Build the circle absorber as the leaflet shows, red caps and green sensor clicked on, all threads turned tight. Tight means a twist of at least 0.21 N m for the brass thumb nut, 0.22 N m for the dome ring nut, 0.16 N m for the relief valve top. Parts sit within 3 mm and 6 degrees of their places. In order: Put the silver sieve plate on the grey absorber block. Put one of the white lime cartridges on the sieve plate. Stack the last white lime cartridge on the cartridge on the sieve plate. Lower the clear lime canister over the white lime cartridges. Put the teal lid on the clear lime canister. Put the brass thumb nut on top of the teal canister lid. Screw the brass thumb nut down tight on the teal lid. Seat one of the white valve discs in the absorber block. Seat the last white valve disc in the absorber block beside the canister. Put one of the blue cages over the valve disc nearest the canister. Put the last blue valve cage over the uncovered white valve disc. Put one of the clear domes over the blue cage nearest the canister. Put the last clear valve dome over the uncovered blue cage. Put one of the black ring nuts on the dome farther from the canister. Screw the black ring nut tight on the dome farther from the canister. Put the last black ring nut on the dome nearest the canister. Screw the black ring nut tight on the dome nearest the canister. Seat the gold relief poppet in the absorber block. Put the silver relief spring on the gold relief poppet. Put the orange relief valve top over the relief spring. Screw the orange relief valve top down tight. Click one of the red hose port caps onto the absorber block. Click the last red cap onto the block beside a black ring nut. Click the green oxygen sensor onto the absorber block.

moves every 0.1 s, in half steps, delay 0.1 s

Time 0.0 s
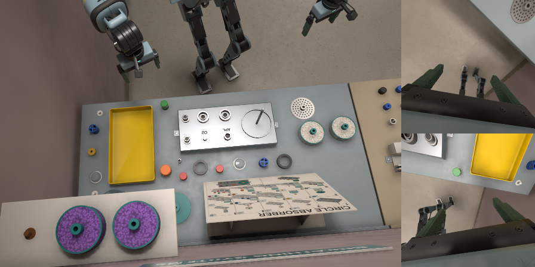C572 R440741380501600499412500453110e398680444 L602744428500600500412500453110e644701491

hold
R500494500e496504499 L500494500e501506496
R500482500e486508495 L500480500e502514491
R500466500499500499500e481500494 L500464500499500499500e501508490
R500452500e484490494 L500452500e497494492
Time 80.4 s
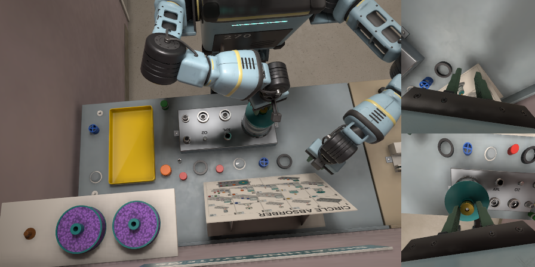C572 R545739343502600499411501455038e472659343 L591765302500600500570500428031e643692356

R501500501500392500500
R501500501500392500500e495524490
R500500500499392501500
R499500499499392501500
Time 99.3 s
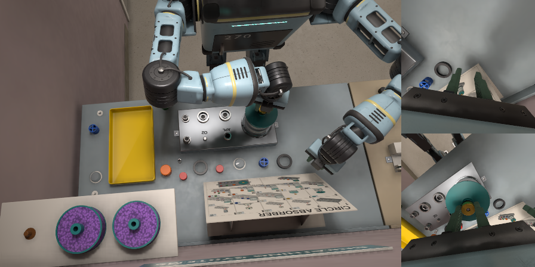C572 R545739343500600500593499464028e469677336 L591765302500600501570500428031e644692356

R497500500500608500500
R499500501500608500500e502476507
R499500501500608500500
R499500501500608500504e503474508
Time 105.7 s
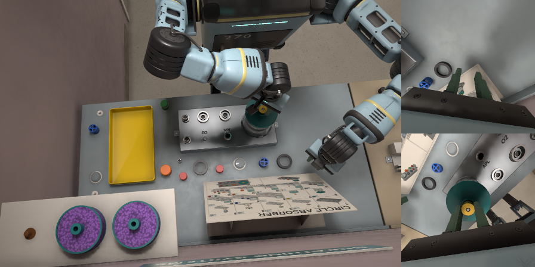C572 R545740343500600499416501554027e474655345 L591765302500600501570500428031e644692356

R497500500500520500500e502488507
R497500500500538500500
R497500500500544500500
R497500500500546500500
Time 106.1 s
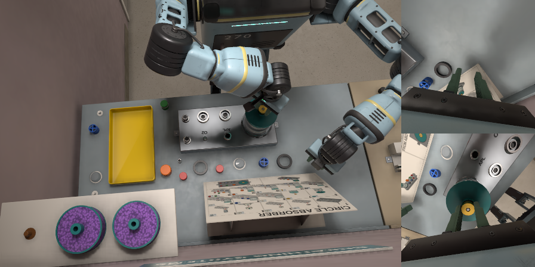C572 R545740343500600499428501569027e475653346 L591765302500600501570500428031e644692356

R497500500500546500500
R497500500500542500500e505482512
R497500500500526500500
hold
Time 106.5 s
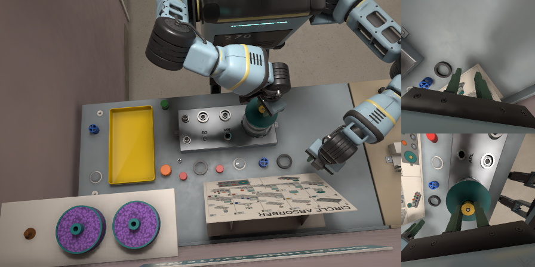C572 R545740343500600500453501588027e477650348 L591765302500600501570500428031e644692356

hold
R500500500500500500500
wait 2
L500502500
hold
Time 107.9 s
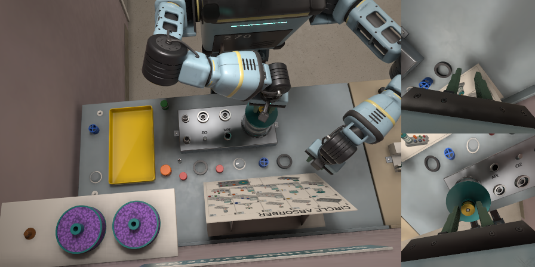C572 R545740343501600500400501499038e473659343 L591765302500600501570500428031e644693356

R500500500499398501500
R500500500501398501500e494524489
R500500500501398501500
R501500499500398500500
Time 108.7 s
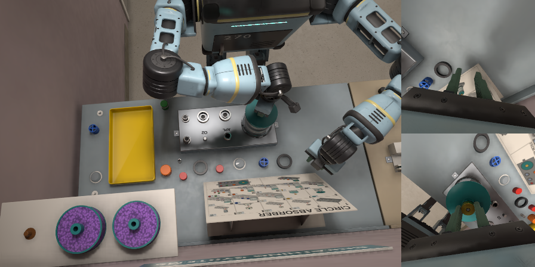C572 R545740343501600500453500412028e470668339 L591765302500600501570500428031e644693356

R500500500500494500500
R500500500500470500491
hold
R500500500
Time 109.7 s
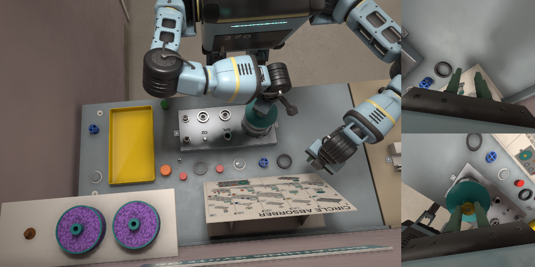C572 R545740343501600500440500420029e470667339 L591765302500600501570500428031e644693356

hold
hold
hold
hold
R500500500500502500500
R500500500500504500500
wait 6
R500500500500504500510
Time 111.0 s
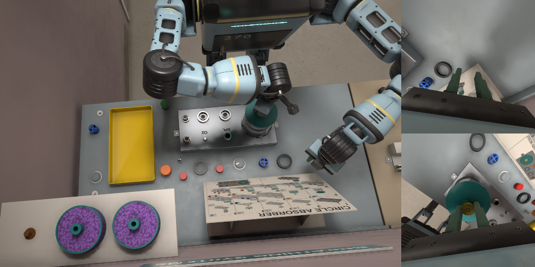C572 R545740343501600500449500414028e470668339 L591765302500600501570500428031e644693356

hold
hold
hold
R500490500 L492500500500502500504
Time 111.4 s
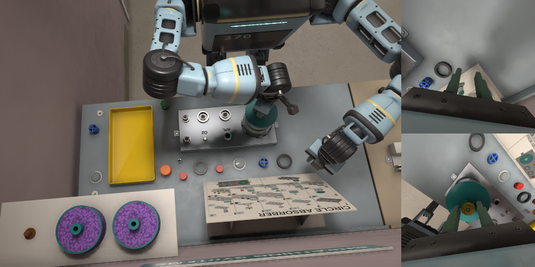C572 R545740343501600500448500415038e470668339 L591765302500600501570500428031e644693356

R499470499e495482506 L476502503500506500500
R486462495e482476511 L456506507500522500506
R464470486 L440508508500542500500
R439488475500502500500 L432508507500556500506
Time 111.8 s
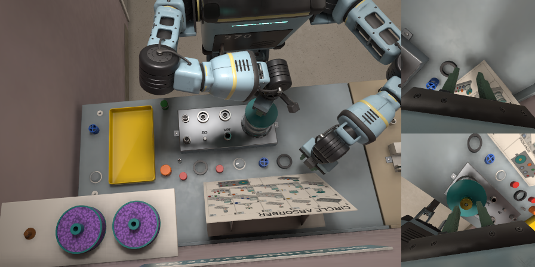C572 R543734342501600500448500415038e468665340 L585766303500600501560500420041e641693354

R419508465499506499500 L431508505500562500500
R406524461499512499500e406516515 L432508507500564500506
R403528461499518499500e403518521 L434508508500564500500
R403526461497522497500e407522526 L435510509500562500504
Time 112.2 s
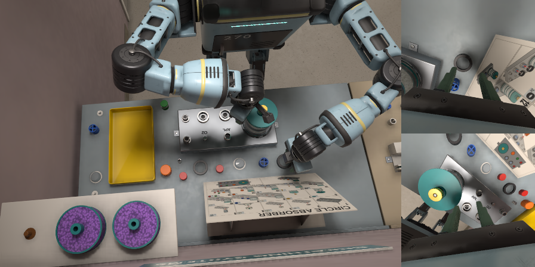C572 R525737335502600499442500418038e451667342 L569768305501600501517500401053e631695349

R404524460496526496500e408520533 L434510508500562500500
R404528460497528497497e411524536 L437518508501550499500
R403524459496530496500e420524541 L441520506500530500500
R403524459496532496500 L458524505501514501500
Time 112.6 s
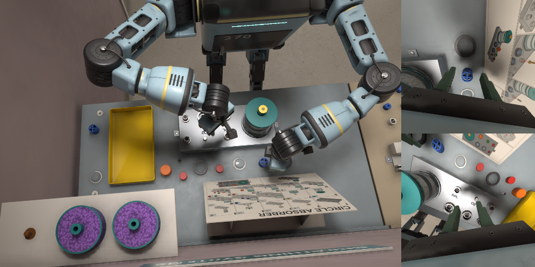C572 R503742326505600496427501432035e431672349 L555771306501600501476501403057e620697346

R404524460496530496500 L476522503
R404528460494530497500 L489516501
R403526459494530497500e447524547
R403526459496530499500
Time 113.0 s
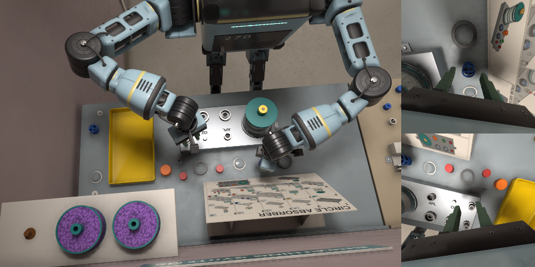C572 R482748317506599491413501451035e415679360 L550775307501600501473501404057e615700344

R403524459493530499500
R403528459493530499500
R403526459494532497500
R402526460496532499500e478514531
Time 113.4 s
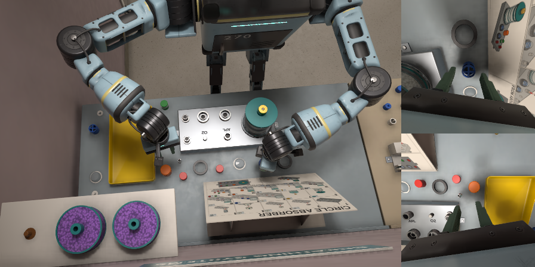C572 R460754307505599485404501472035e406685369 L550775307501600501473501404057e614700344

R402524460494530500500
R403524459493530502497
R402528460494530500497
R403524459493530499500 L500500500
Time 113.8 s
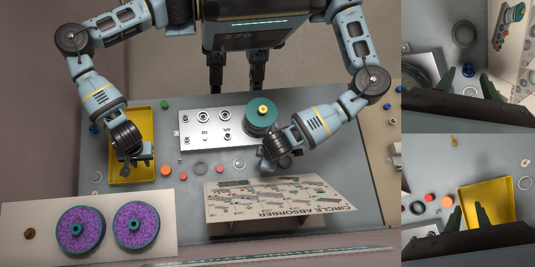C572 R438759299501598481400501496032e402689375 L550775307501600501473501404057e614700345

R402526460493530502500
R402526460493528502500e501506496
R403526459494526500500e506506487
R403524459496522502500e512512478
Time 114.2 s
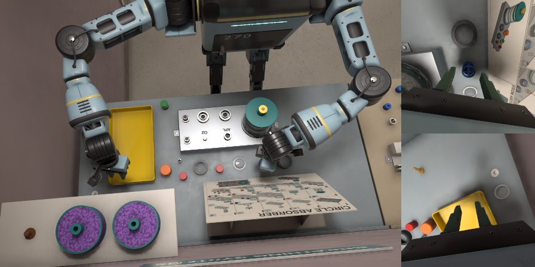C572 R416765290497597476402501518032e401692375 L550775307501600501473501404057e614700345

R404522460496516502500e516512474
R413528468497510500500
R429534474499504501500
R451532483
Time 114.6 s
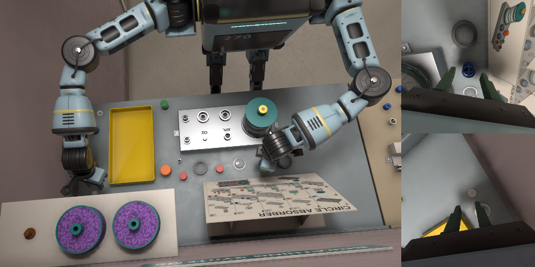C572 R396771282494597475404501529032e404695370 L550775307501600501473501404057e615700344

R474530493
R490522499
hold
hold
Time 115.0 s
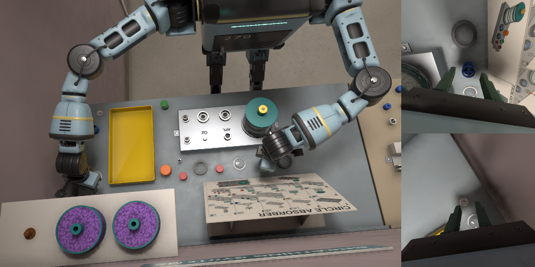C572 R390777280493596475404501528032e407699366 L550775307501600501473501404057e615700344

R500500500
hold
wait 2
R505504488
R507508480500498500497
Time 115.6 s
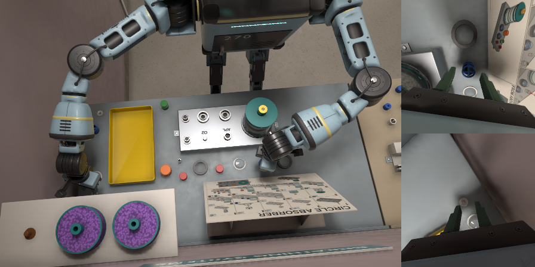C572 R390777280493596474404501528032e407699366 L550775307501600501473501404057e615700344

R509514481
R506518487500498500495
R504514493
R500510497
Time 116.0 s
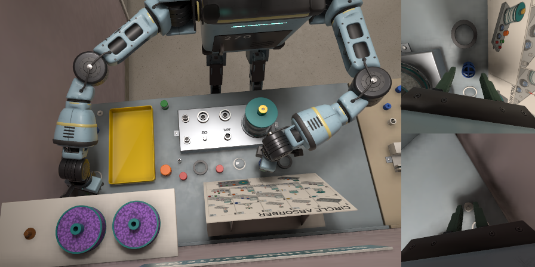C572 R392780276494597475404501527024e410702362 L550775307501600501473501404057e615700344

R499506499
hold
R500500500
R500500500500500500475
R500500500
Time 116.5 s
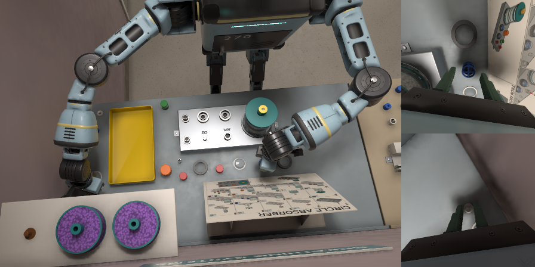C572 R392781276494596474404501527024e411703361 L550775307501600501473501404057e615700344

hold
hold
hold
hold
R501482501
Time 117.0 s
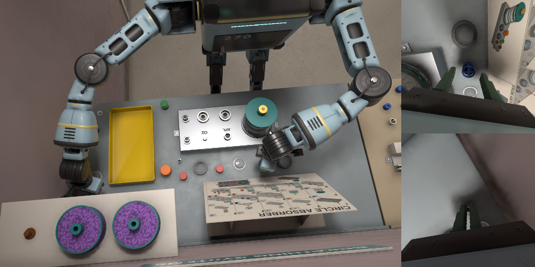C572 R392781276494596474404501527008e411703361 L550775307501600501473501404057e615700344

R506462505
R521452516e479462527
R538454529500496500500
R559460539500486500500
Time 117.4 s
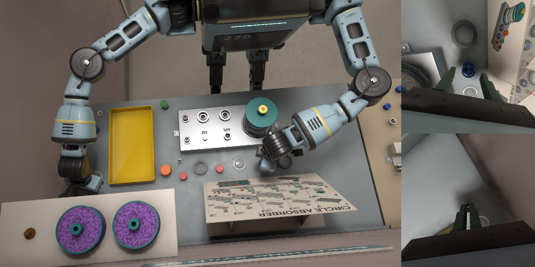C572 R394774278494596474404501527008e408698365 L550775307501600501473501404057e615700344

R574474550501474499500
R582482555501456499500
R587488559500442500500
R587492559500432500500
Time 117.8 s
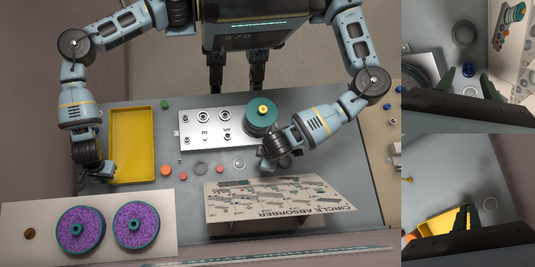C572 R409768288499596473400501507008e401694376 L550775307501600501473501404057e614700344

R585492558501428499500e483500533
R584492556501428499500e489496525
R582492558500428500500
R584492559500428500500
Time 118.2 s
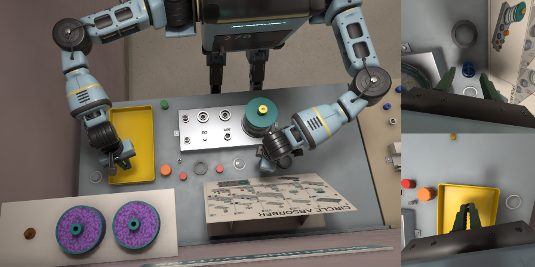C572 R428766301512596476410500456008e396694384 L550775307501600501473501404057e615701344

R583494561501428499500
R582492558501428499500
R580492558501430499500
R581492559500430500500e508488483
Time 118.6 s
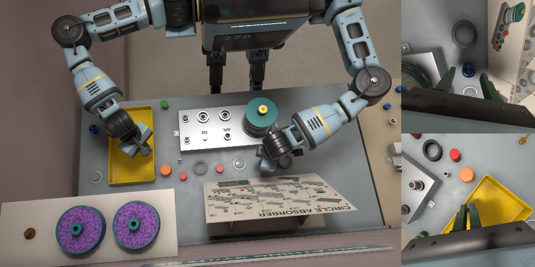C572 R447764314523596485447500415008e396695386 L550775307501600501473501404057e615700344

R580494561500428500500e511486475
R578492559500428500500
R577494561501430501500
R580492561500430500500
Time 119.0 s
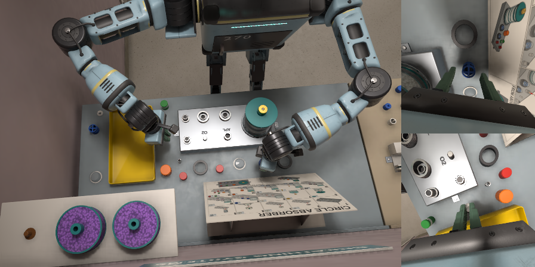C572 R464762327526596499499499400008e398692382 L550775307501600501473501404057e615701344

R581492562501434499500
R581494562501446499500
R580496561500458500500
R569502551500476500500e540486450
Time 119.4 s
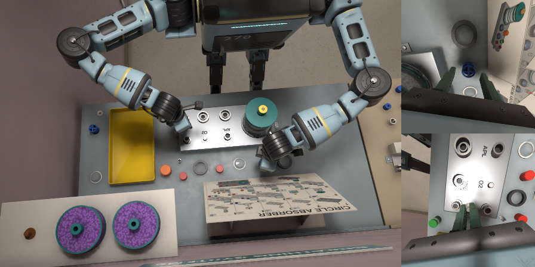C572 R482761341523597511546499411008e404690371 L550775307501600501473501404057e615701344

R556508539501490499500e533490460
R534516522
R513522509
R503514503
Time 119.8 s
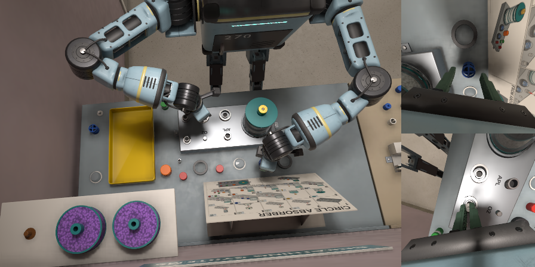C572 R495763350522597515557500418008e411688362 L550775307501600501473501404057e614700344

R500508500
hold
hold
hold
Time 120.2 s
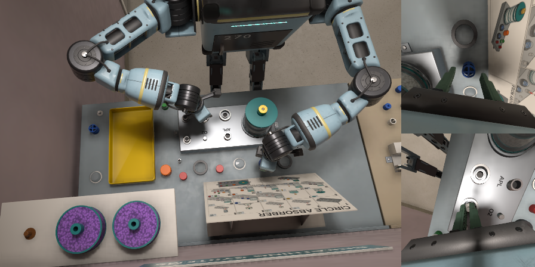C572 R495765350522596514556499417008e412690361 L550775307501600501473501404057e614700344

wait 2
R499502499
R499504499497500500500
R501506499
R501506499
R499508499
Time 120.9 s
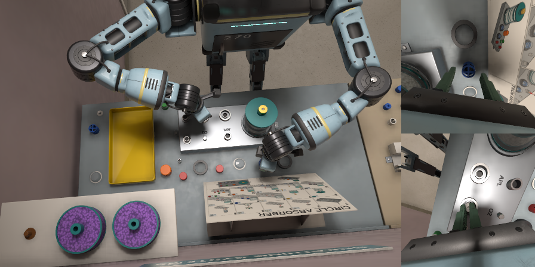C572 R495766350522597513556498417008e412690361 L550775307501600501473501404057e615700344

R499508499
R500510500
R500510500
R500508500
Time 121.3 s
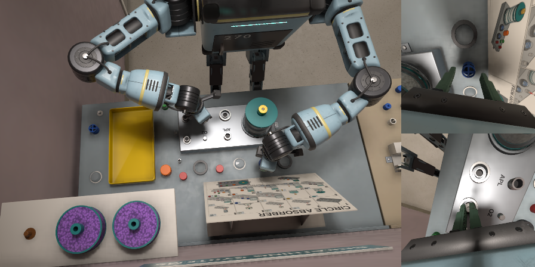C572 R495767350522597513556499417008e412691361 L550775307501600501473501404057e615700344

hold
hold
hold
R500500500500500500511
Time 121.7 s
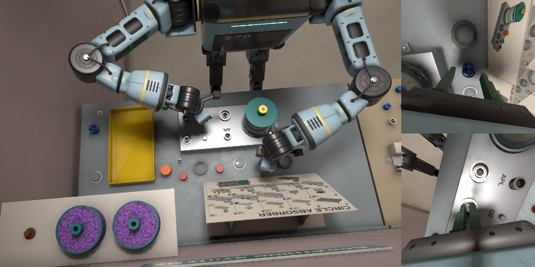C572 R495769350522597513556499417008e412691361 L550775307501600501473501404057e615700344

hold
hold
hold
R500490500 L500504500499500499497
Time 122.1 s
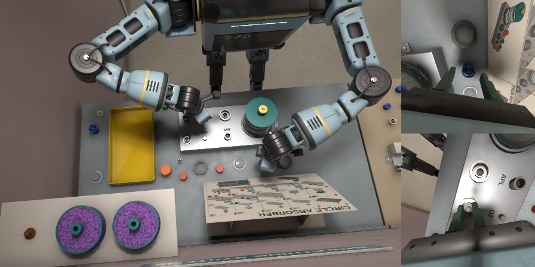C572 R495769350522597513556499417019e412691361 L550775307501600501473501404057e615700344

R499472501 L501514499
R482466502 L501520499500500500495
R455472502501502501500 L501520499
R429484504500510503503e449500569 L499518499
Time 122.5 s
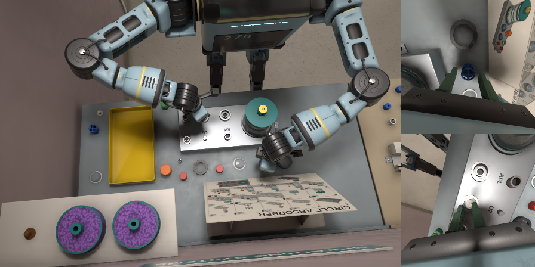C572 R492763350522597513556499417019e410690363 L551778307501600501473501404049e614702344

R411500506497520503500e437510594 L497514500
R400508507497532506505 L499508501499500501474
R396510509498542509500
R396510506496548510507 L501498499
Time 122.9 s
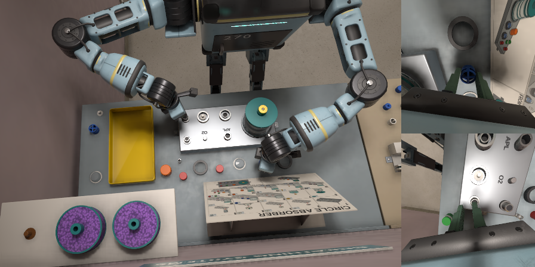C572 R472763351521597508539499408019e397693383 L550781307500600500473500404032e614704344

R396512506498550511500
R396510506499550510500
R394510504501552511500
R394510507501552511504e500532586
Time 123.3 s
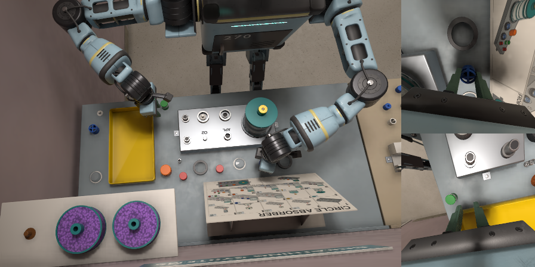C572 R449765353516599500502499400026e390701408 L550781307500600500473500404032e614703345

R394510507502550510500e503528578
R396510509502550510500e506520565
R396510509503550511500e507516552
R396510509505550510503e508516539
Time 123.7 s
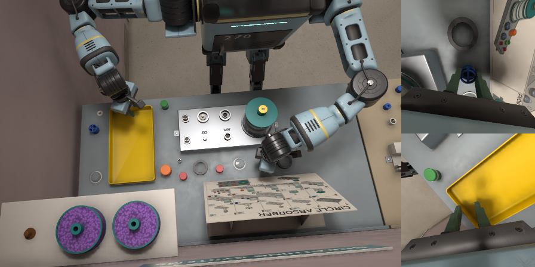C572 R425767355508600497464500407030e391707426 L550781307500600500473500404032e614703345

R396508509505550510500e507512528
R396508509503542508500
R400510510503532505500
R411516509504522504500
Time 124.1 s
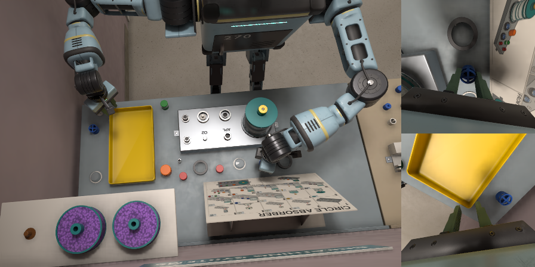C572 R402770357501600498434500425033e392709433 L550781307500600500473500404032e614703345

R431524505503510503500e501504501
R456528504
R479528503499500501500
R494520500
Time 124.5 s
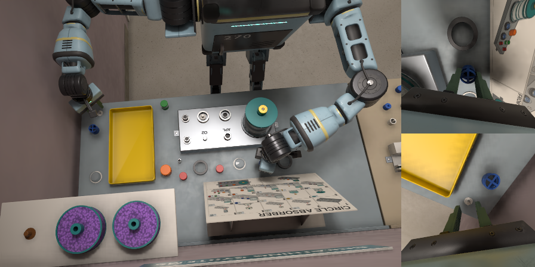C572 R389775358500600500429500430033e393709434 L550781307500600500473500404032e614703345

R499510499
hold
hold
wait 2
R504512501500502500496
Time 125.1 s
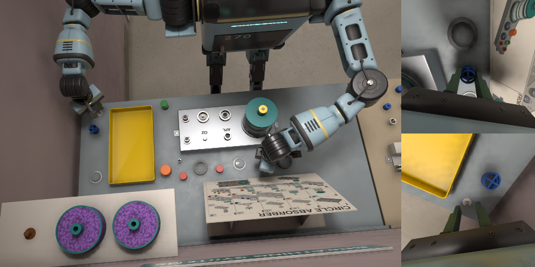C572 R388777358500600500429500430033e392709434 L550781307500600500473500404032e614703345

R506522503501502499490
R504522501
R500516500
R500510500
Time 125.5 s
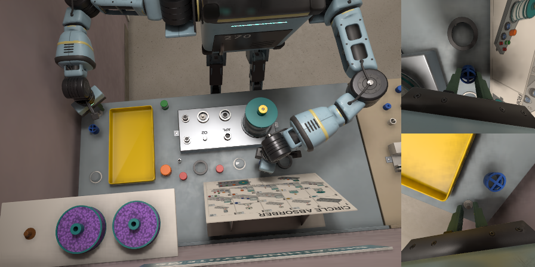C572 R389780358500600500428500430023e392709433 L550781307500600500473500404032e614703345

hold
hold
R500498500499500501477
hold
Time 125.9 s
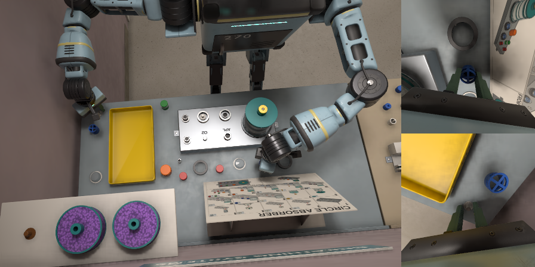C572 R389782358500600500428501430023e392709433 L550781307500600500473500404032e614703345

R500500500
hold
hold
hold
R501480499
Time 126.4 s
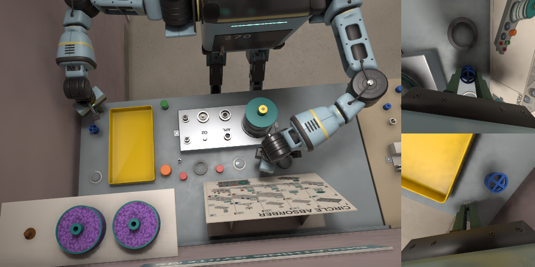C572 R389782358500600500428500430008e392709433 L550781307500600500473500404032e614703345

R504460498e502504507
R518448498e502504507
R537446495e500502500
R558452490e498498490
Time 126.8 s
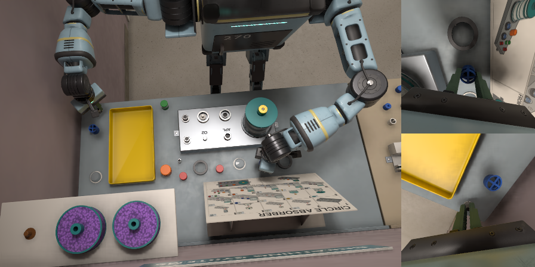C572 R392773358500600499428499430008e393709435 L550780307500600500473500404032e614704344

R574464486e495494482
R590474481e493490469
R601488480e492488452
R608490479e490484445
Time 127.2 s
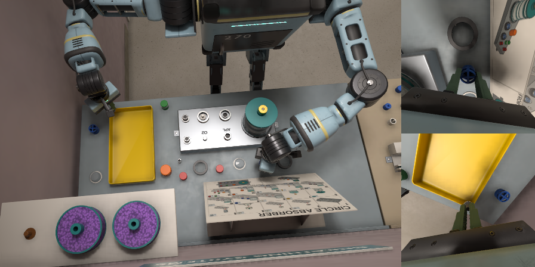C572 R410765354499600500428499430008e392708431 L550781307500600500473500404032e614703345

R608490479500500497500e492478434
R607492480e496474424
R607492480
R607492480
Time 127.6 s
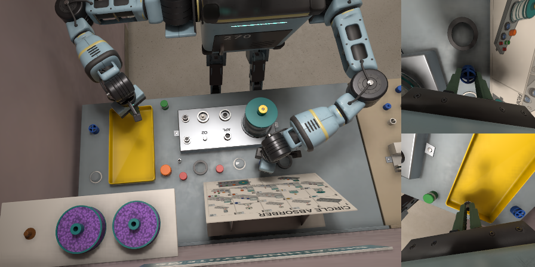C572 R433763350500600500428500430008e390703416 L550781307500600500473500404032e614703344

R607492480
R607490480499500499500
R608490484e536460388
R608490487e546458388
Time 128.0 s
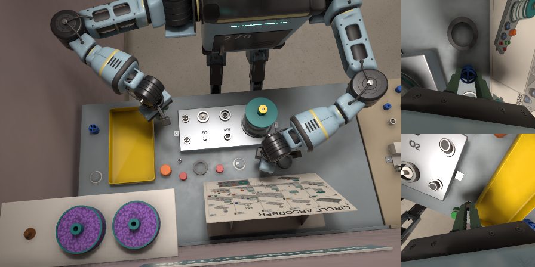C572 R457761346500600500428500430008e394696392 L550781307500600500473500404032e614703344

R607490491e561462390
R609492498e571468394
R609492504e578474401
R608490508e583476410
